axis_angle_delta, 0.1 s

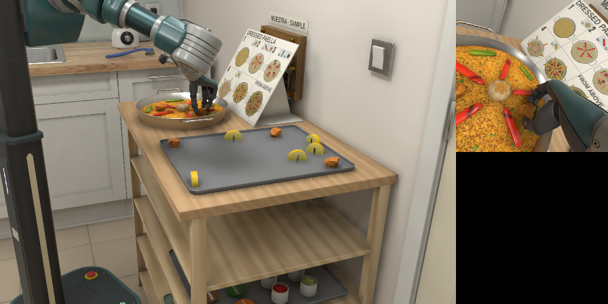R 463 -154 49, 0 0 -100, 98 22 0, 36, tips 15 21 125, 24 72 126, 6 72 126, -10 40 60, -22 41 53. Base. Camera -540 -1327 519, 64 66 -38, 72 -69 1

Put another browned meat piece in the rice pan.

position: 0.0 0.0 0.0; rotation: -0.39 0.60 0.70 0.1; gripper: 3.9; thumb: 0.0 -0.1 0.0; index: 0.0 0.1 0.0; middle: 0.0 0.1 0.0; ring: 0.0 0.0 0.3; little: 0.1 -0.2 0.3
